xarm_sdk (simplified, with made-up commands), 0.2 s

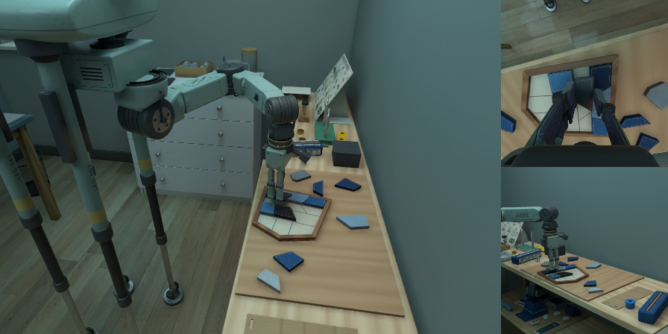R 584 34 63, 1 0 -100, 20 98 1, 30. Base. Camera 655 -728 608, -17 83 -53, 98 20 0
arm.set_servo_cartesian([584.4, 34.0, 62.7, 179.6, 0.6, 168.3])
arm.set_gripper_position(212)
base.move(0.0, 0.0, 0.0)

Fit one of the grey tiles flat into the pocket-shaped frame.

arm.set_servo_cartesian([574.1, 31.2, 56.9, 180.1, 0.1, 171.9])
arm.set_gripper_position(171)
base.move(-0.2, 0.2, 0.0)
